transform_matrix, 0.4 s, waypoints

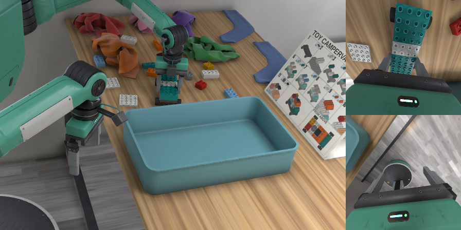R 504 -206 226, 0 0 -100, 0 -100 0, 110. L 542 438 48, 0 -1 -100, 95 30 0, 63. Base. Camera 890 -1080 1025, -17 80 -57, 96 27 10
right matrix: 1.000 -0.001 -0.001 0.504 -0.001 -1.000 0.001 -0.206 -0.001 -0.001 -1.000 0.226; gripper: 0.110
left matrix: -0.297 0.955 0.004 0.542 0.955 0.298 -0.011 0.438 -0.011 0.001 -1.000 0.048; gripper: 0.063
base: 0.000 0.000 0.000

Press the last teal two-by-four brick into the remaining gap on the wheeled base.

right matrix: 1.000 0.000 -0.001 0.506 0.000 -1.000 0.000 -0.204 -0.001 0.000 -1.000 0.226
left matrix: -0.298 0.955 0.003 0.542 0.955 0.298 -0.011 0.440 -0.011 0.000 -1.000 0.047; gripper: 0.077
